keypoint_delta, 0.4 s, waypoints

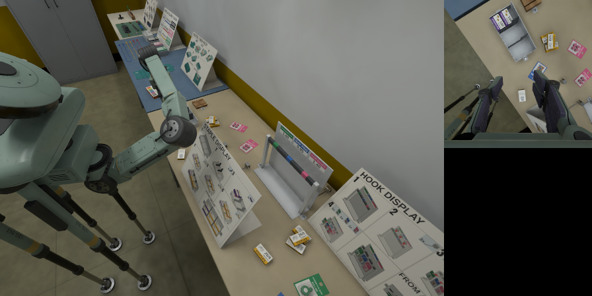R -263 592 882, 11 97 20, 99 -9 -7, 58. Base. Camera 847, -1 73 68, 100 2 0

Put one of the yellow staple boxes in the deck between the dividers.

R541502367519499519494506444 B500500500
